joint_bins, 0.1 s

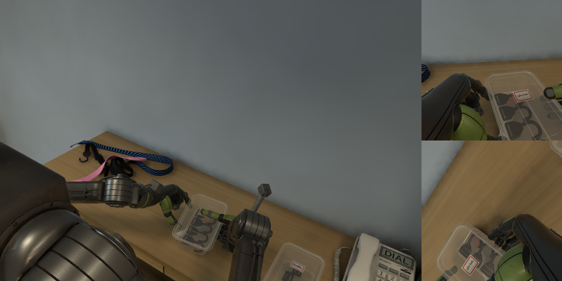R joints 14 29 -13 104 53 -74 101, 495 -153 860, 18 91 -37, 45 -41 -79, 78, tips 15 -12 123, 21 85 128, 4 77 125, -13 76 124, -28 104 102. L joints 32 19 -63 105 -2 -63 97, 481 -54 845, 21 -56 -80, -97 -22 -11, 41, tips 13 -9 124, 15 -86 125, 7 -43 73, -10 -41 64, -22 -39 58. Torso joints 436. Camera -91 -451 1535, 74 42 -53, 53 -85 6

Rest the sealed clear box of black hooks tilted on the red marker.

128 128 128 128 128 128 128 206 128 128 128 128 128 128 128 128 128 128 127 128 128 128 128 128 128 128 128 128 128 128 108 128 128 128 128 128 128 128 128 128 128 128 128 128 128 128 128
